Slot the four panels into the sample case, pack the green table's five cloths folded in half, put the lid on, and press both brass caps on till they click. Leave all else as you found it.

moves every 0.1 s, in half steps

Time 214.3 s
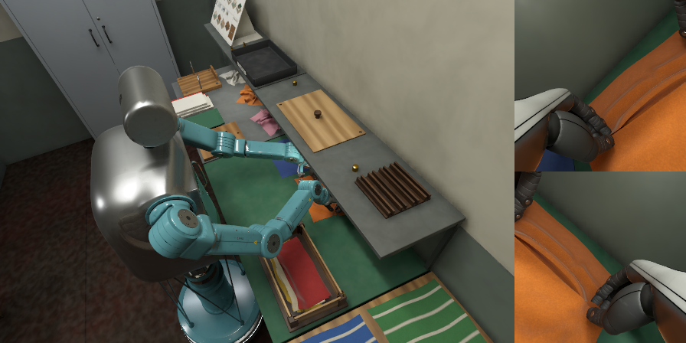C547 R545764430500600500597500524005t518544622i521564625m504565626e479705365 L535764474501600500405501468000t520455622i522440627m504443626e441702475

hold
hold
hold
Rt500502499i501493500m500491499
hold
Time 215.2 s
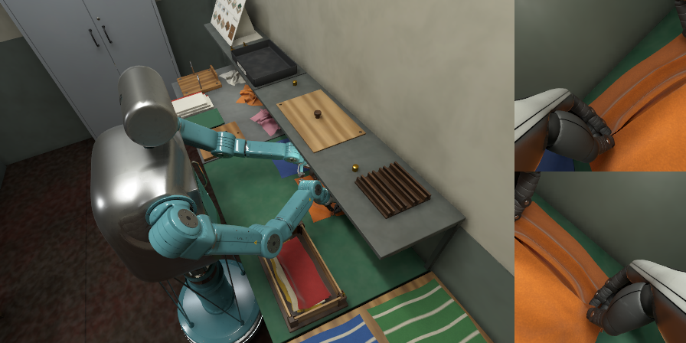C547 R546764430500600500597499524000t518544623i521558626m504555624e479705365 L535764474501600500405501468000t520455622i521440627m504444626e441702475

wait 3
R497502499 L496502500
R497498499 L496498500
R497492499 L497492499
R500486500 L500486500
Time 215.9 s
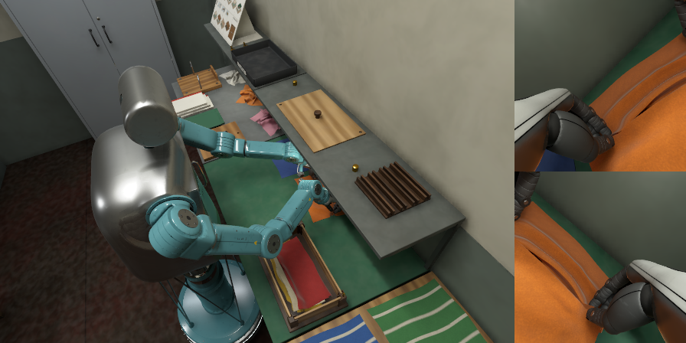C547 R545764430500600500597500524000t518544623i521558626m504554624e479705365 L535764474501600500405501468000t520455622i521441627m505445626e440703475

R500484500 L500482500
R500482500 L500482500
R500480500502498495500 L497480499502498495500
R499480498502496490500 L492478497503498492500
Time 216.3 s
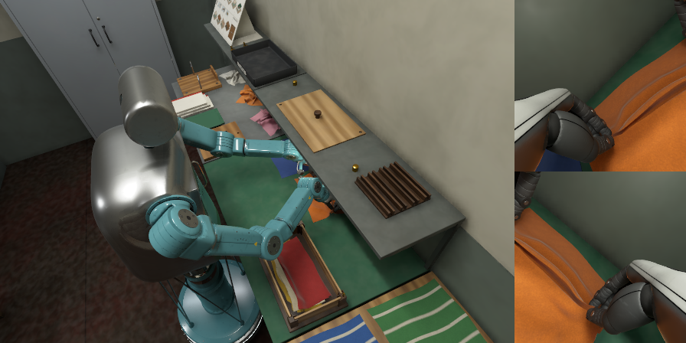C547 R545760430501600501597498524000t518544623i521558626m504554624e479705363 L535760474502600501406502467000t520455622i521441627m505445626e439703477

R497486499 L494486496503498492500
hold
L501500502500500500500
hold
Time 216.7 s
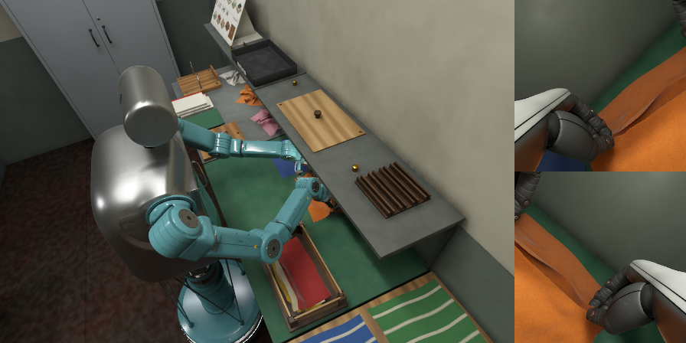C547 R545758430504600501597496526000t518544623i521558626m504554624e478706362 L534758474505600502406505466000t520455622i521441627m505445626e437705477

L500500500
hold
hold
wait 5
R500496500502498495500 L497496499501500497500
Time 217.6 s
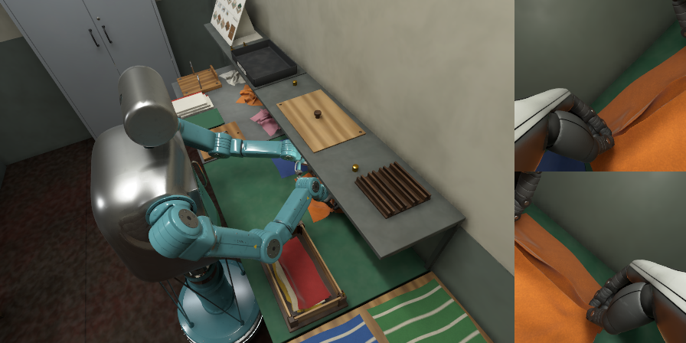C547 R545758430504600501597496526000t518544623i521558626m504554624e478706362 L534758474505600502406505467000t520455622i521441627m505445626e437705477

R497492499502498490500 L493490499503500492500
R495488498504498488500 L488486498505500487500
R496482500505496485500 L486484497505500485500
R491476499506494482500 L483476496506498482500
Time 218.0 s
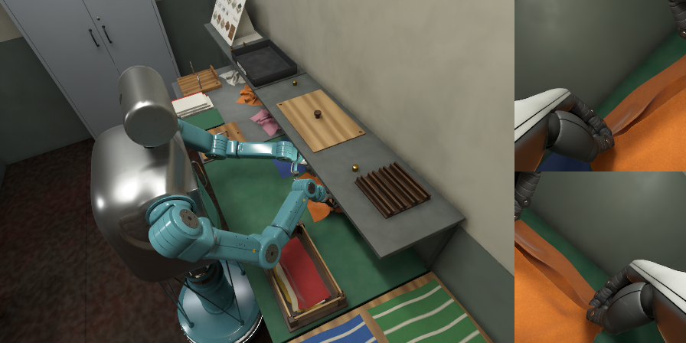C547 R545755430513599504595486527000t518544623i521558626m504554624e477709358 L532755473513599505407514467000t520455622i521441627m505445626e431708479

R488470498506494482500 L480468493508498482500
R483466496506496482500 L474464494508498482500
R481462497505496481500e491512469 L471460493508498482500e458516513
R477458497506494482500 L469456493506498482500
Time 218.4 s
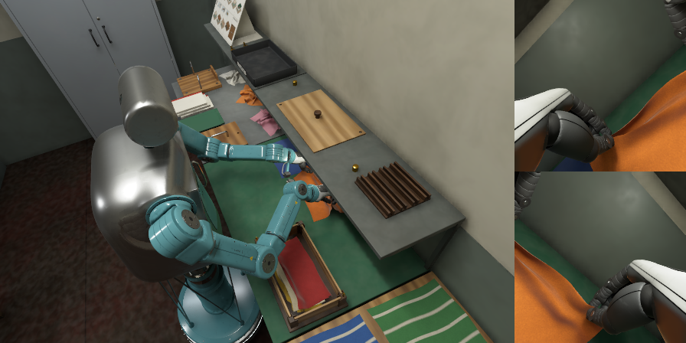C547 R542748429527596509591472530000t518544623i521558626m504554624e474712352 L527747472527596510410529467000t520455622i521441627m505445626e423713481

R474454494506494482500 L466454492506498482500
R469452493506496484500 L462456492505498485500
R465454493505498487500 L462456492506500489500
R462460492502498490500 L459460491503500492500
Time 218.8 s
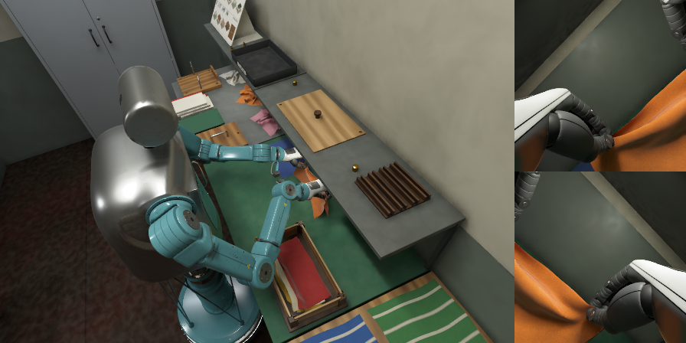C547 R536737428537592514586460531000t518544623i521558626m504554624e471714346 L520737471537592514414540467000t520455622i521441627m505445626e414715483

R457466490500498496500 L454468489502500495500
R452474488500498500500 L450476489500500500500
R447482487498498505500 L447484487498500505500e470502512
R447490487497500508500 L444490486499500507500
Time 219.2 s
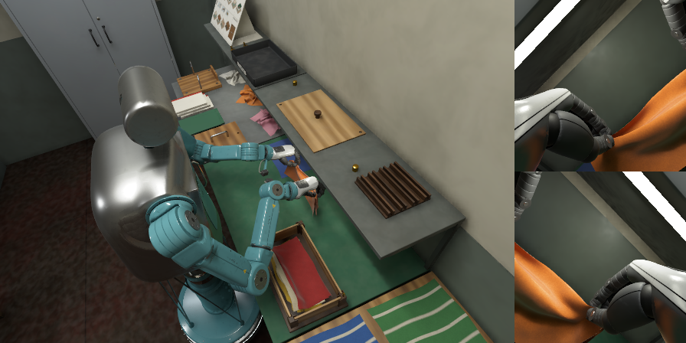C547 R526731426538592515585460533000t518544623i521558626m504554624e467716342 L509731468538591514415541467000t520455622i521441627m505445626e406717485

R447492487e485508489 L446492486499500507500
R449494487499500503500 L451494486
R457494485 L458494487
R466498491 L468496490
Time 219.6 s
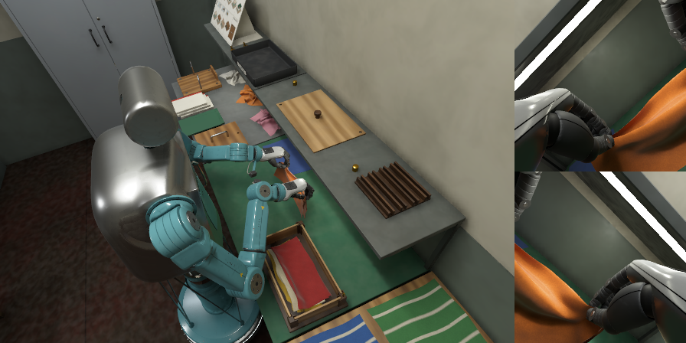C547 R515730423535593514586462533000t518544623i521558626m504554624e463718339 L499730465536592514414538467000t520455622i521441627m505445626e399718485

R478498494 L478498494
R490500498 L488500496
R497500499
hold
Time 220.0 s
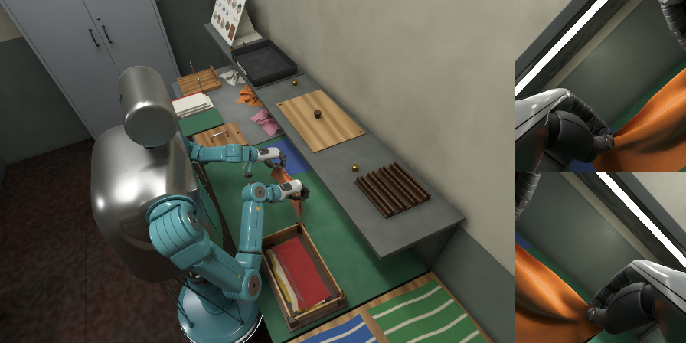C547 R512730422535593514586462533000t518544623i521558626m504554624e461719339 L495729464535593514414538467000t520455622i521441627m505445626e397718485

hold
hold
hold
R500498500 L500498500
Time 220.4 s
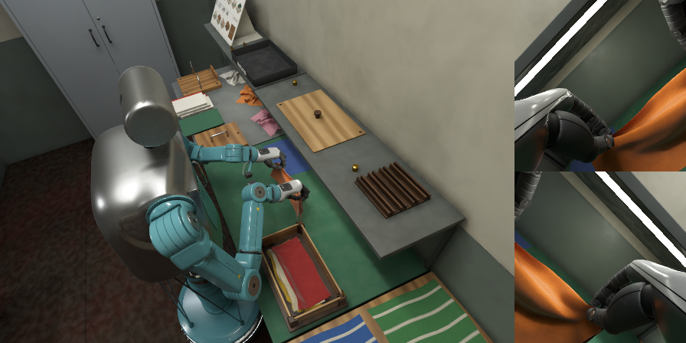C547 R512730422535593514586462533000t518544623i521558626m504554624e461719339 L495729464535593514414538467000t520455622i521441627m505445626e397718485

R499486503e471498514 L500488500e492498475
R499470503e441490525 L500470500e483490449
R497456499e432478529 L498456501e483478438
R499448498e438470533 L498448501e488472440
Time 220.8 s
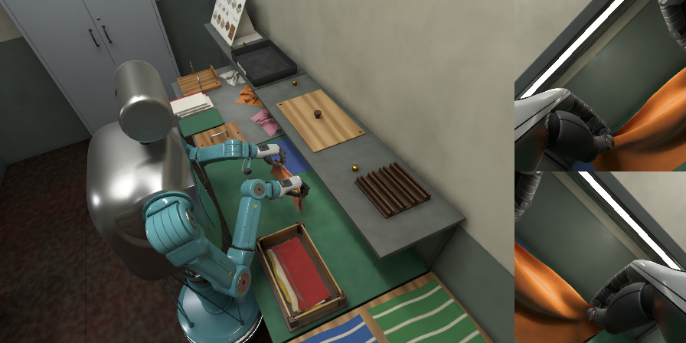C547 R512723422535593514587462533000t518544623i521558626m504554624e452717343 L495723464535593513414538467000t520455622i521441627m505445626e395716477

R502450499e444466532 L500450500e492470445
R502456499e450464530 L500456500e493468451
R500462500e451462527 L500464500e491466452
R498474501e451460523 L500476500e486466452
